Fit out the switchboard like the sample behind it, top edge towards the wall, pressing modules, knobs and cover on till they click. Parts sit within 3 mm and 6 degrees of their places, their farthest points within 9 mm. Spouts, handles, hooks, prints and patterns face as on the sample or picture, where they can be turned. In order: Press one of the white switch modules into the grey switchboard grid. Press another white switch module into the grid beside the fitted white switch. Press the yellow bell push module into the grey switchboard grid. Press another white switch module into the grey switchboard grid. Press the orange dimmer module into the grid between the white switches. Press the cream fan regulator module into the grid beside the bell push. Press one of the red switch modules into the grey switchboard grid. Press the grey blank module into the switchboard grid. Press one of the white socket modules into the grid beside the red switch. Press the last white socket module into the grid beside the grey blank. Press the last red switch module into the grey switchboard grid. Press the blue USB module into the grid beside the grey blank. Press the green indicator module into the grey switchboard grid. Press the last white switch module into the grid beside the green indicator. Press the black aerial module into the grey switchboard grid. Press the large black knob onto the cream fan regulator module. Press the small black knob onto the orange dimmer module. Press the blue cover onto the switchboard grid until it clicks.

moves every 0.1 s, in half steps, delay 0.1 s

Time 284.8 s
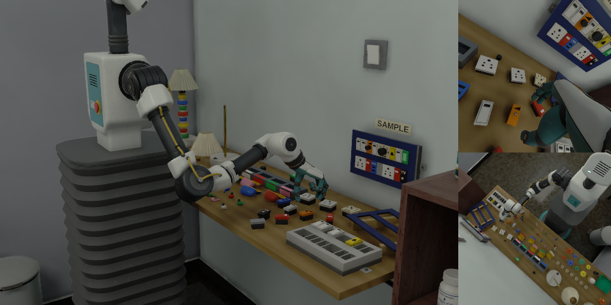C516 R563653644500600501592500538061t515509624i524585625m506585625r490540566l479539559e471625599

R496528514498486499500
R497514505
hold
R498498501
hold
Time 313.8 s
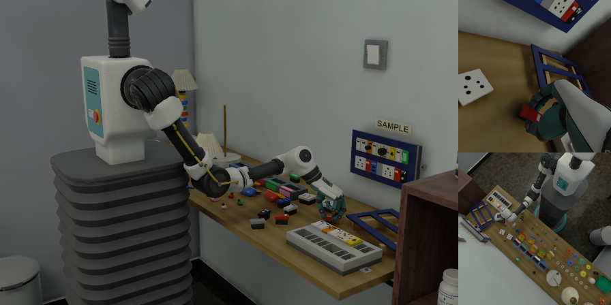C516 R580667638500600500597500475020t515528624i524564625m507564625r490540565l479539558e483626612

R496472501i499493499m499494498r500500497l501501497
R498450501t501512497i499493498m499493497r500500497
R498430501r500500497l500500498
R496426493500490500500r500500497l500500498
R488440481500468500500
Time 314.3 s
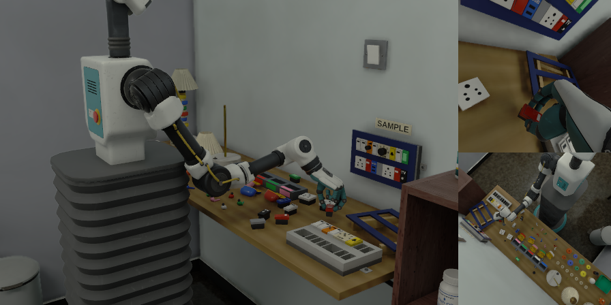C516 R580657638500600500597500476019t515529624i523563625m506563625r490540560l479539554e483625612

R482462466500452500500m500494498r500501497l500501498
R478480463500444500500
R480488462500444500500
R481494464500444500500
R481496464500444500500r499501499l500501499
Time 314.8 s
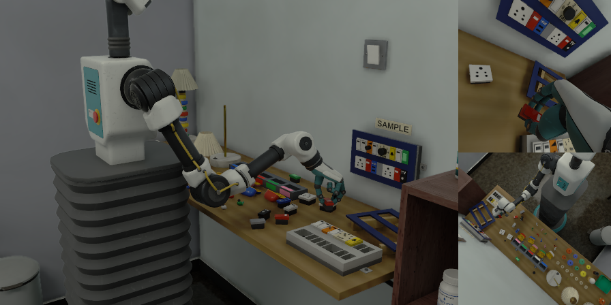C516 R576650629500600500598500518019t515529624i523563625m506563625r491541557l479540552e483629598

R478496463500442500500
R478496463500442500500
R478496463501444502500
R479496464502444501500r500502499l500501500
R481496464502444501500
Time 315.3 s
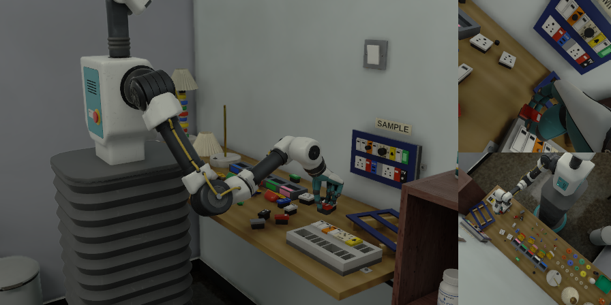C516 R571650619500600499577500564019t515529624i523563625m506563625r490542557l478541551e485626573

R481498464500444500500
R480498462500444500500
R480496462501444502500
R480496462502444501500
R481496464502444501500
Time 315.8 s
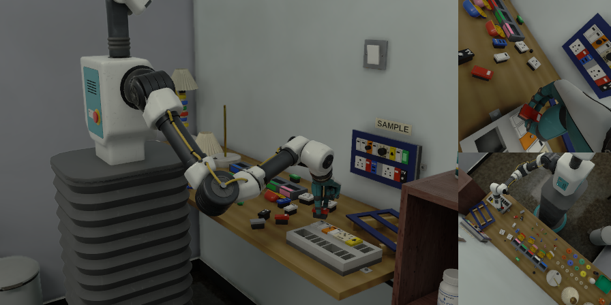C516 R567650610500600499537500593019t515529624i523563625m506563625r490543556l478542551e489615552

R481498464500444500500
R481496464500444500500
R479496464500444500500
R479498464501444502500
R481502464501444502500
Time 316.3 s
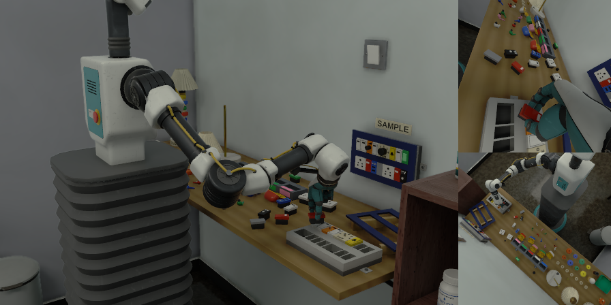C516 R562650600501600500489500599019t515529624i523563625m506563625r490543556l478542551e494606546

R481512464500444500500
R481524464500442500500
R483526472498452501500
R490514486498474501500
hold
